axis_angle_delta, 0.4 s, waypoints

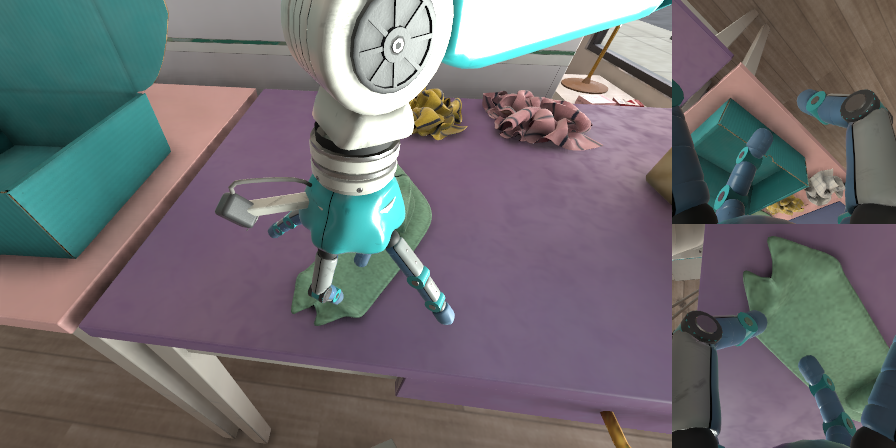R 315 -92 837, -1 0 -100, 64 -77 -1, 36, tips 0 -25 123, 96 0 108, 0 25 123, -96 0 109. L 267 266 1102, 1 1 -100, -94 33 -1, 30, tips 0 22 123, 95 0 110, 0 -21 123, -93 0 111. Base. Head -18 45. Camera 154 -25 1086, 67 -22 -71, -31 -95 0

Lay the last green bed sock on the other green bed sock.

right position: -0.1 0.9 -2.3; rotation: 0.77 -0.56 0.29 0.2; gripper: 3.7; thumb: 0.0 0.0 0.0; index: 0.0 0.0 0.0; middle: 0.0 0.1 0.0; ring: 0.1 0.0 0.0
left position: 0.0 0.0 0.0; rotation: -0.18 -0.97 0.14 0.1; gripper: 3.0; index: 0.1 0.0 -0.2; middle: 0.0 0.0 0.0; ring: -0.3 0.0 -0.3
base: 0.0 0.0 0.0
head: 0.0 -0.1
